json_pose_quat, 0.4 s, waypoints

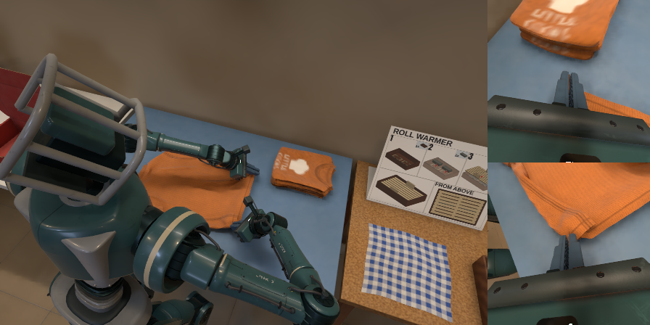R 342 -194 848, 8 68 -73, 99 -12 0, 3. L 601 -132 847, 55 -55 -63, -82 -49 -29, 3. Base. Camera -179 -492 1808, 60 32 -73, 51 -86 4
{"right": {"position": [0.342, -0.194, 0.848], "rotation": [0.247, -0.695, -0.616, -0.276], "gripper": 0.003}, "left": {"position": [0.601, -0.132, 0.847], "rotation": [0.088, 0.752, -0.498, 0.423], "gripper": 0.003}, "base": [0.000, 0.000, 0.000]}

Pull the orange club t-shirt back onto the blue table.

{"right": {"position": [0.345, -0.212, 0.831], "rotation": [0.239, -0.711, -0.602, -0.274], "gripper": 0.002}, "left": {"position": [0.606, -0.149, 0.832], "rotation": [0.080, 0.753, -0.502, 0.418], "gripper": 0.000}}
